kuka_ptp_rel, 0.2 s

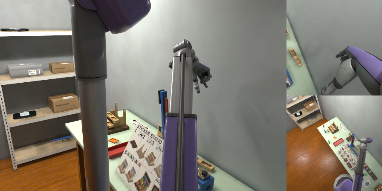R joints -46 120 274 -34 -93 7, 629 437 497, 11 -41 -90, 94 33 -4, 65, tips 15 -10 122, 16 103 119, 6 37 87, -9 31 78, -19 32 70. Torso joints 616. Base. Camera -209 -229 797, 56 77 -31, 81 -58 1

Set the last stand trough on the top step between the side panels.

GRIP(64.9)
SET_base({forward 6.0, left -25.2, turn_left 0.00})
